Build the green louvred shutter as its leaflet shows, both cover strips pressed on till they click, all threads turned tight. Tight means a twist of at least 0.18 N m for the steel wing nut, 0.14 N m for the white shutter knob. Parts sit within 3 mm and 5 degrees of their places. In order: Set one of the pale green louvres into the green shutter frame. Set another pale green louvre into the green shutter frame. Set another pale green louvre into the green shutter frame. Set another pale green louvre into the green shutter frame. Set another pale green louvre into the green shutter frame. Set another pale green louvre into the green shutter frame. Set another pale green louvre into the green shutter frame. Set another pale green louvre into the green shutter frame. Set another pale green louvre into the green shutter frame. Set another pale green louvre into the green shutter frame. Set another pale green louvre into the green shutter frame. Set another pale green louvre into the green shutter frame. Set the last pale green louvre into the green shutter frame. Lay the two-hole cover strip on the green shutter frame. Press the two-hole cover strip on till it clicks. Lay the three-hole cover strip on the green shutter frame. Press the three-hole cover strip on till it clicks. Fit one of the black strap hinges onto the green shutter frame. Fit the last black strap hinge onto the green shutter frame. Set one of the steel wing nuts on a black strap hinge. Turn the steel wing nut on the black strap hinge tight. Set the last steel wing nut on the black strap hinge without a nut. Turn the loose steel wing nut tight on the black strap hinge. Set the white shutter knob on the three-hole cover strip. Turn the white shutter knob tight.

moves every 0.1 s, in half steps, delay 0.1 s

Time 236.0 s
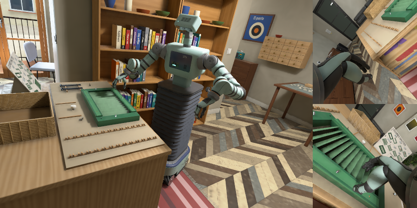C524 R444616574500600500408500460051t513507604i520571605m505571605e458611649 L566604467500600500584500555012t512473604i520449605m506448605e629582520

B560480430
B559481430
R518492503 B556482432
B551483437
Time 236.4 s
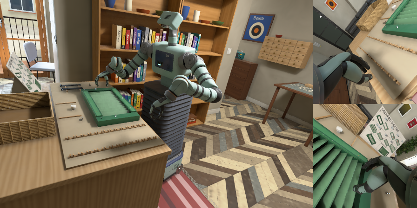C524 R410617585500600500402500480051t513507604i520571605m505571605e443613655 L506605455501600500593499536012t512473604i520449605m506448605e584582494

R503500506 B544485445
B535489456
B525492470
B514496484
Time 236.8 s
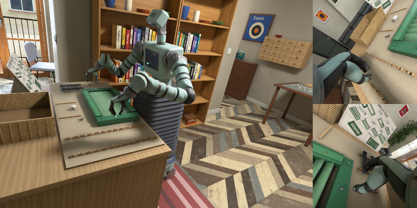C524 R389617599501600500400501496051t513507604i520571605m505571605e434613661 L463604456501600500598499521012t512473604i520449605m506448605e551582483

hold
hold
hold
hold
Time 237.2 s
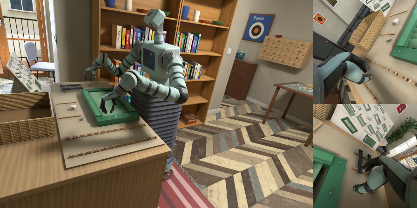C524 R389616601500600500400500497051t513507604i520571605m505571605e433613662 L461604456500600500598500519012t512473604i520449605m506448605e549582482

hold
hold
hold
hold
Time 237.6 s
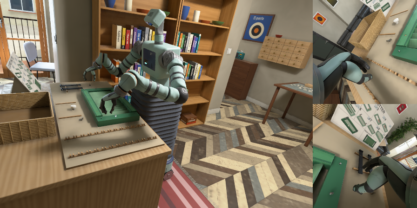C524 R387616601500600500400500497051t513507604i520571605m505571605e433613662 L459604456501600500598499519012t512473604i520449605m506448605e548583482

hold
hold
R478504509500514500500t500505500i500494500m500495500
R454504515500530500500
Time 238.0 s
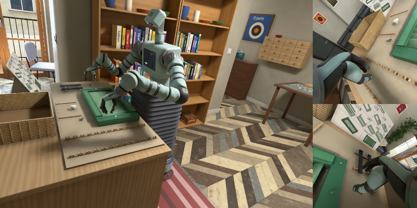C524 R387616601500600500400500499051t513507604i520571605m505571605e432613661 L460604456501600500598500519012t512473604i520449605m506448605e549583482

R439502520500540500500t500505500i500495500m500495500
R430502523500546500500t500501500i499499500m500499500
R425502523499550502500t500509499i499496500m500496499e473480458
R424502525499552502500t500501500i500499500m500498500e468472460
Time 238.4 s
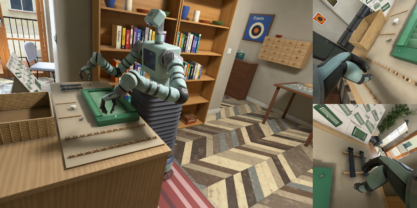C524 R373616605501600500405501531041t513512605i520566605m505566605e429610652 L460604456501600500598499519012t512473604i520449605m506448605e549583482

R424502525499550502500t500505500i500497500m500496500
R425502523499550502500t500498500i500501500m500501500
R424504525499552502500m500501500
R425508523501550503500
